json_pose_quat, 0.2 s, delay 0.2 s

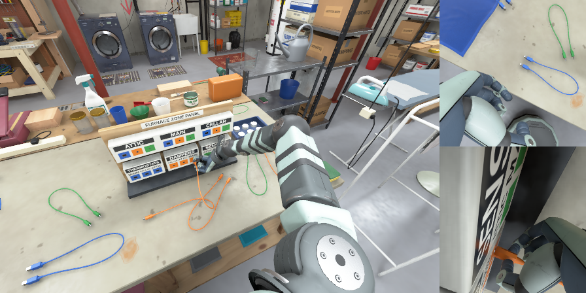R 595 -340 73, 77 64 -7, -14 6 -99, 2, tips 14 28 90, 16 46 91, 5 38 52, -8 37 46. L 459 332 346, -20 -78 -59, -58 -39 72, 22, tips 13 -15 91, 14 -63 91, 5 -37 63, -8 -34 56. Base. Head -43 43. Camera 112 -55 685, 53 -50 -68, -68 -73 0
{"right": {"position": [0.595, -0.340, 0.073], "rotation": [0.634, -0.640, 0.357, -0.246], "gripper": 0.002, "thumb": [0.014, 0.028, 0.090], "index": [0.016, 0.046, 0.091], "middle": [0.005, 0.038, 0.052], "ring": [-0.008, 0.037, 0.046]}, "left": {"position": [0.459, 0.332, 0.346], "rotation": [0.453, 0.831, -0.319, 0.051], "gripper": 0.022, "thumb": [0.013, -0.015, 0.091], "index": [0.014, -0.063, 0.091], "middle": [0.005, -0.037, 0.063], "ring": [-0.008, -0.034, 0.056]}, "base": [0.000, 0.000, 0.000], "head": [-0.750, 0.751]}

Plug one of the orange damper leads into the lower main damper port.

{"right": {"position": [0.602, -0.344, 0.077], "rotation": [0.632, -0.645, 0.355, -0.242], "gripper": 0.000, "thumb": [0.019, 0.046, 0.079], "index": [0.020, 0.029, 0.079]}, "left": {"position": [0.460, 0.331, 0.345], "rotation": [0.453, 0.831, -0.319, 0.050], "index": [0.013, -0.063, 0.091], "ring": [-0.009, -0.033, 0.055]}}
